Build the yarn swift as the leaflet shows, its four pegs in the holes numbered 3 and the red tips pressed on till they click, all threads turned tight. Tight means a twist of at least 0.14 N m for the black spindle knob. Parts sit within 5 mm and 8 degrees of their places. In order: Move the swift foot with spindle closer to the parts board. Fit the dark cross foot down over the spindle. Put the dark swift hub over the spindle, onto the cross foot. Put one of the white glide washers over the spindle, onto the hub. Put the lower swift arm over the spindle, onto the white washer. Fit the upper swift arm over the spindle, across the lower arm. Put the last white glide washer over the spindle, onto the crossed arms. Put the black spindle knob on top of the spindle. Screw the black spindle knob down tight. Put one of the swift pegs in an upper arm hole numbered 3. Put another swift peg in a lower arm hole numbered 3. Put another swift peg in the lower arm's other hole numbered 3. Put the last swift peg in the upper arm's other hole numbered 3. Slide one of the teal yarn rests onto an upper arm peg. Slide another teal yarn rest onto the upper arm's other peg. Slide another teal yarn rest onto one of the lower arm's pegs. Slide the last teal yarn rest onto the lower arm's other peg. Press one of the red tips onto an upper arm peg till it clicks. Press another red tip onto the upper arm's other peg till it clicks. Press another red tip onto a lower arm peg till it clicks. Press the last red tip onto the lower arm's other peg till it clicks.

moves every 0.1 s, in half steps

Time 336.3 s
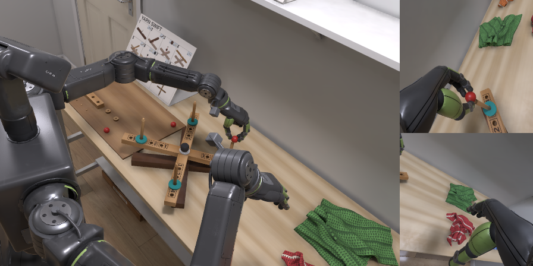C542 R546659372500600500589500546096t515488623i521606624m504606625r487607622l472604602e506652299 L549699474504600496400505502015t514468624i525437626m506439625r489457556l478458551e449653499

L495512504
L497514503
L499514503
L496514502t502490497i498511497m500505498
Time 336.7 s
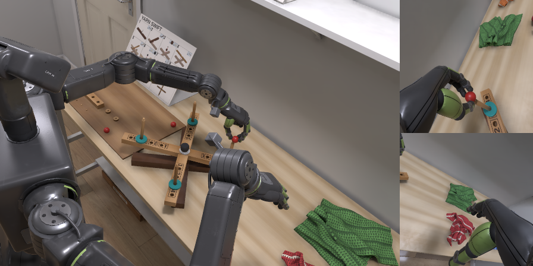C542 R546659372500600500589500546096t515488623i521606624m504606625r487607622l472604602e506652299 L549700474504600496400505502015t514468624i525437626m506439625r489457556l478458551e450654498

hold
hold
hold
L495504503
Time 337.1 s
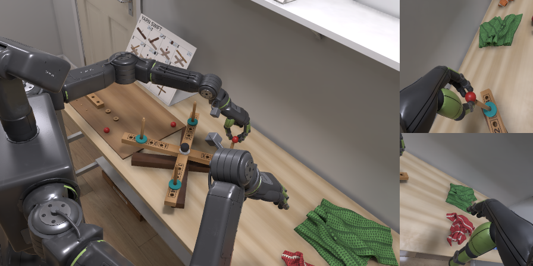C542 R546659372500600500589500546096t515488623i521606624m504606625r487607622l472604602e506652299 L549700474504600496400504502015t515468624i525437626m506439625r489457556l478458551e450654498

L495498503
L493492503
L492486502
L494482501
